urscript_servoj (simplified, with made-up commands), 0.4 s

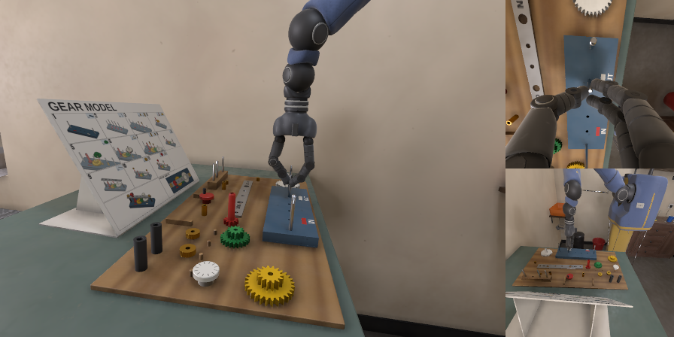R joints -10 130 -28 121 -41 14 -53, 455 -691 93, -3 -5 -100, -99 10 3, 0, tips 0 -12 176, 15 11 178, -15 5 176. Torso joints 603. Base. Camera 543 -32 272, 3 -97 -24, -100 -4 6
servoj([-0.1730, 2.2628, -0.4861, 2.1130, -0.7169, 0.2517, -0.9204])
rq_move(255)
set_thumb([0.000, -0.012, 0.176])
set_index([0.015, 0.011, 0.178])
set_middle([-0.015, 0.005, 0.176])
set_torso([0.603])
set_base([0.000, 0.000, 0.0000])

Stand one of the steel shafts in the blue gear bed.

rq_move(227)
set_thumb([0.000, -0.021, 0.176])
set_index([0.015, 0.020, 0.178])
set_middle([-0.015, 0.017, 0.177])
set_base([0.000, 0.000, 0.0001])
